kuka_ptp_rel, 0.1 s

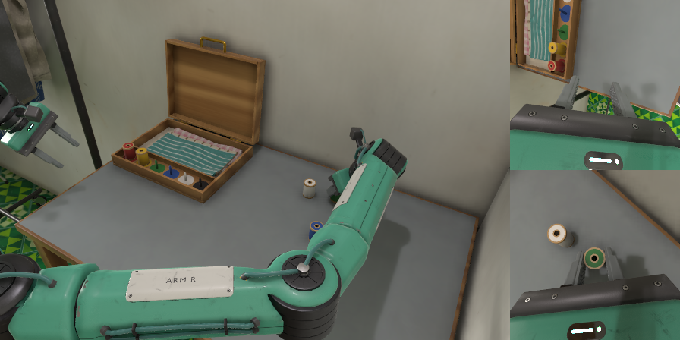R joints 96 72 -96 63 -58 69 -58, 663 -623 37, 43 40 -81, 69 -73 0, 30. L joints 117 31 -95 128 -93 67 -3, 456 -4 142, 40 -33 -86, -86 18 -47, 51. Torso joints 457. Base. Camera -118 -672 676, 75 26 -61, 33 -95 0

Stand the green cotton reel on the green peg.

R: PTP_REL {A1 0.50, A2 -0.01, A3 0.24, A4 -0.04, A5 -0.31, A6 0.62, A7 0.35}
R: GRIP(26.4)
